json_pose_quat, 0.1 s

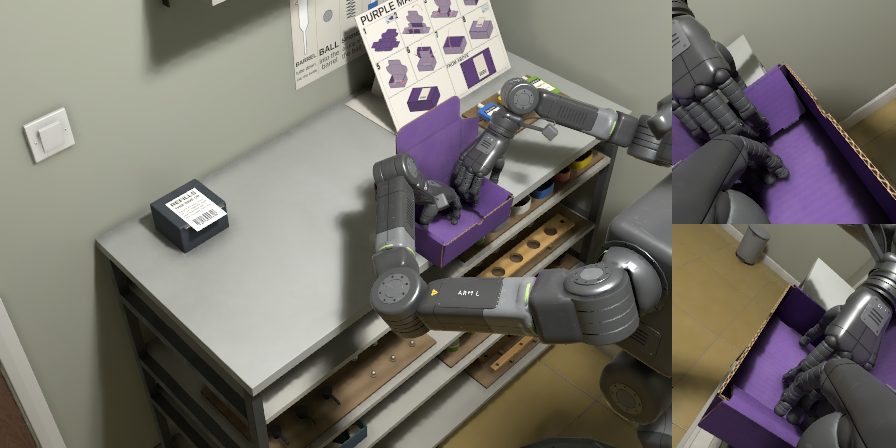R 477 -92 942, 1 0 -100, 3 100 0, 32, tips 15 24 124, 21 70 125, 4 71 125, -13 69 122, -27 71 109. L 486 32 916, -7 -1 -100, 1 100 -1, 72, tips 15 -1 124, 21 -87 126, 4 -90 124, -12 -90 121, -27 -91 109. Base. Camera -369 1063 2177, 55 -48 -68, -68 -74 -3
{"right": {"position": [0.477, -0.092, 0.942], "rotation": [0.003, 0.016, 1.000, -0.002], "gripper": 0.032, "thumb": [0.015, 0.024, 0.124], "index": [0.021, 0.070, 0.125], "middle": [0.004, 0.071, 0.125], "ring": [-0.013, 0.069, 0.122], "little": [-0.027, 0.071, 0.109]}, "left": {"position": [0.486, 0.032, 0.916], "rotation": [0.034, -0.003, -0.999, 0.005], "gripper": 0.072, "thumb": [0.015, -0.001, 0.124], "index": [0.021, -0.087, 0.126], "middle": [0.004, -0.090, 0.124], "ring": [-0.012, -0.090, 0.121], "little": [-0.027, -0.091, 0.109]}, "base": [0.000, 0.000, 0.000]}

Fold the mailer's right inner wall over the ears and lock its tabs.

{"right": {"position": [0.478, -0.096, 0.939], "rotation": [0.001, 0.016, 1.000, -0.002], "gripper": 0.017, "thumb": [0.016, 0.035, 0.122], "index": [0.021, 0.065, 0.124], "middle": [0.004, 0.067, 0.124], "ring": [-0.013, 0.066, 0.121], "little": [-0.027, 0.068, 0.109]}, "left": {"position": [0.483, 0.035, 0.900], "rotation": [0.044, -0.004, -0.999, 0.005], "gripper": 0.057, "thumb": [0.015, -0.007, 0.125], "index": [0.021, -0.088, 0.126], "middle": [0.004, -0.088, 0.125], "little": [-0.028, -0.092, 0.108]}}
